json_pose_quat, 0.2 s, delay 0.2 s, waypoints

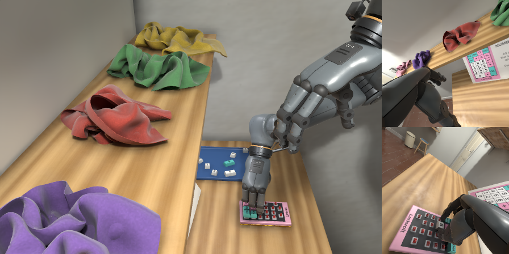R 414 -294 45, 0 0 -100, 65 76 0, 10, tips 17 28 124, 25 65 125, 6 44 75, -13 40 66. L 500 0 453, 0 0 -100, -100 0 0, 96, tips 17 13 122, 29 -106 123, 6 -107 125, -18 -107 121. Camera 825 399 715, -27 -84 -47, -95 32 -3
{"right": {"position": [0.414, -0.294, 0.045], "rotation": [0.000, -0.349, -0.937, 0.003], "gripper": 0.010, "thumb": [0.017, 0.028, 0.124], "index": [0.025, 0.065, 0.125], "middle": [0.006, 0.044, 0.075], "ring": [-0.013, 0.040, 0.066]}, "left": {"position": [0.500, 0.000, 0.453], "rotation": [0.000, 0.707, -0.707, 0.000], "gripper": 0.096, "thumb": [0.017, 0.013, 0.122], "index": [0.029, -0.106, 0.123], "middle": [0.006, -0.107, 0.125], "ring": [-0.018, -0.107, 0.121]}}

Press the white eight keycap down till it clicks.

{"right": {"position": [0.413, -0.294, 0.053], "rotation": [-0.002, -0.349, -0.937, -0.019], "thumb": [0.016, 0.028, 0.124]}, "left": {"position": [0.500, 0.000, 0.454], "rotation": [0.000, 0.710, -0.704, 0.000]}}
